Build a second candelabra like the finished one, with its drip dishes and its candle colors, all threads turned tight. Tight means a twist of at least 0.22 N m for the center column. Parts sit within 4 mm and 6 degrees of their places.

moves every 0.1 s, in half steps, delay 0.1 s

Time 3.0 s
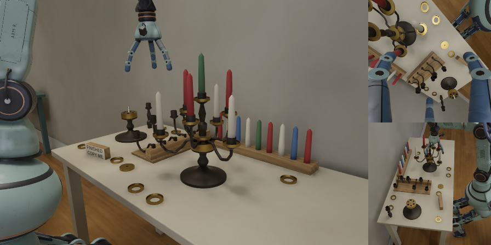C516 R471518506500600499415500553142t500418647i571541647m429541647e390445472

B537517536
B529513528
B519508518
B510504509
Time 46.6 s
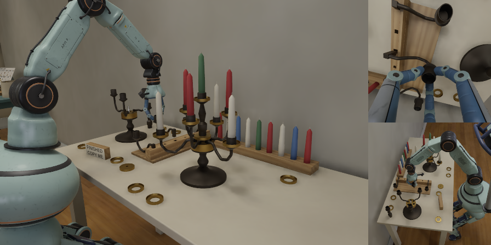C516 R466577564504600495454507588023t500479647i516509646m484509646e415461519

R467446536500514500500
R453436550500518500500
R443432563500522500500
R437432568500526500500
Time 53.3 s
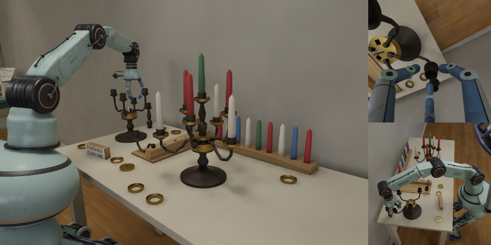C516 R429563631499600493526507596045t500469646i526515646m473515646e405489553

R557474503501482502500
R582490501501474502500
R599506493501468502500
R605518478503462500500
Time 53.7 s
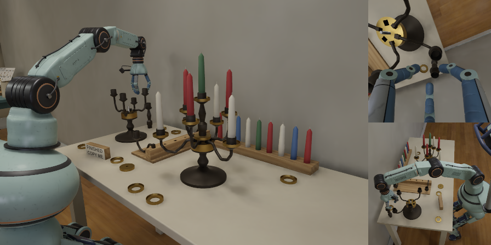C516 R443559631499600494511506599045t500469646i526515646m473515646e413497554

R608524462503460500500
R604526445503460500500
R599526431503460500500
R597524423503460500500
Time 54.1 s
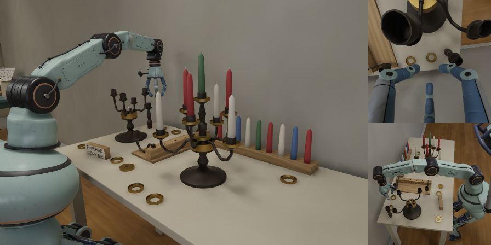C516 R466565621499600496481504598045t500469646i526515646m473515646e423496548

R594524422503460500500
R593526424503462500500
R591528425503462500500
R580534436502466499500
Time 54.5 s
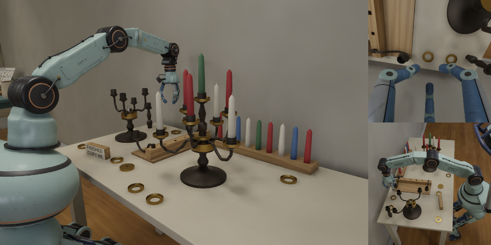C516 R487570604499600499453501588045t500469646i526515646m473515646e433494539

R564540449502474499500
R544540465502482499500
R524536478502490499500
R510528490500494500500
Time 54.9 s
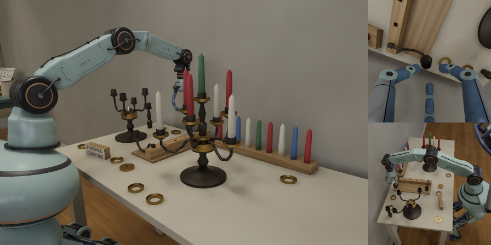C516 R499578594500600500438500579045t500469646i526515646m473515646e438496536

R503520498
R501510502
hold
hold
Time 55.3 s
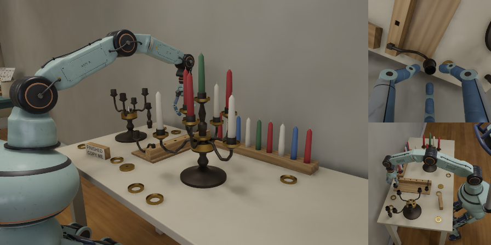C516 R500582594499600500437500578045t500469646i526515646m473515646e439498537

R498504501498502497500
R497510502495502494500
R498518504494502492500
R498524504494502492500
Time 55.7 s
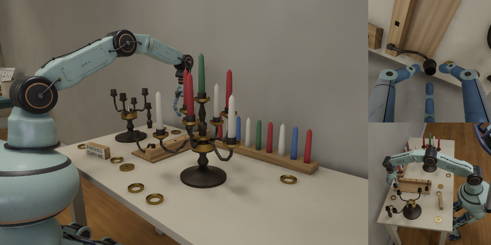C516 R500583594502600498438503578045t500469646i526515646m473515646e438498537

R497528502
R500526500499500498500
R502520499
R502514499
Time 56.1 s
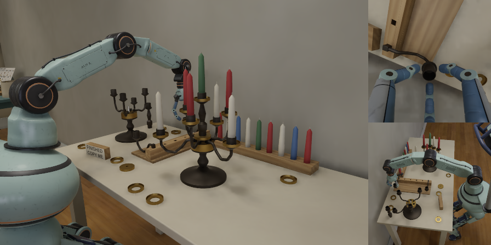C516 R500589594505600495438507578045t500469646i526515646m473515646e438501539

R500508500
hold
hold
Rt500504500i497498500m504498500
